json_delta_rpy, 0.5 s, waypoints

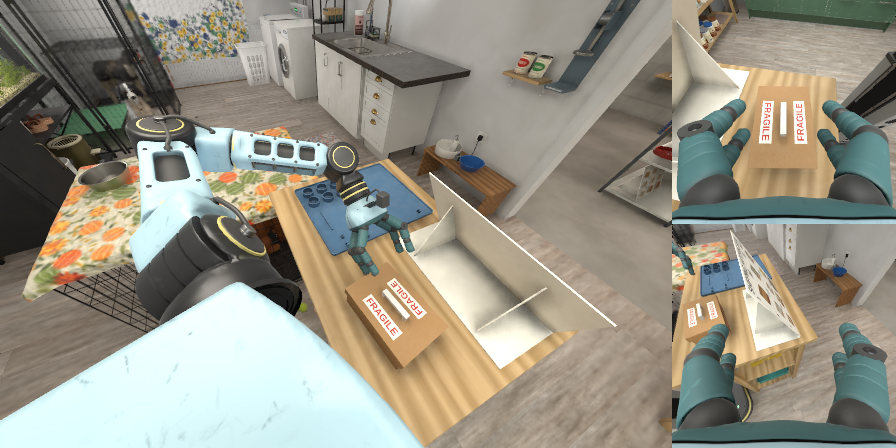R 476 -286 303, 47 73 -49, 84 -54 -2, 112, tips 19 -66 131, 19 66 131, -19 66 131, -19 -66 131. L 344 196 218, -7 -80 -59, -100 8 0, 79, tips 18 48 131, 19 -48 131, -19 -48 131, -19 48 131. Base. Head 52 49. Camera 101 61 618, 41 52 -75, 78 -62 0

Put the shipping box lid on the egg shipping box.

{"right": {"position": {"x": 0.3, "y": -0.2, "z": -0.1}}, "left": {"position": {"x": 1.0, "y": 13.1, "z": 9.7}, "rotation": {"roll": -0.2, "pitch": 0.2, "yaw": -0.2}, "thumb": {"thumb_x": 0.0, "thumb_y": 0.1, "thumb_z": 0.3}, "index": {"index_x": 0.0, "index_y": -0.4, "index_z": 0.0}, "middle": {"middle_x": 0.0, "middle_y": -0.2, "middle_z": 0.2}, "ring": {"ring_x": 0.0, "ring_y": -0.1, "ring_z": 0.4}}}
